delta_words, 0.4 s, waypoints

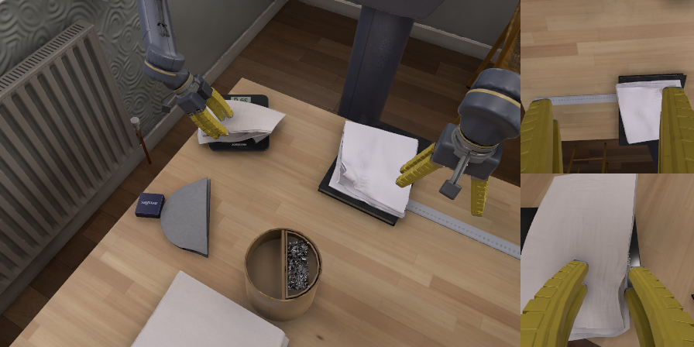R -100 856 762, 55 83 -8, -15 0 -99, 46. L 339 658 415, 0 100 0, -89 0 45, 110. Camera 914, 0 82 57, 100 0 0

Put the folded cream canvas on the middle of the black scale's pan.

R left 6 near 23 open 34 L right 0
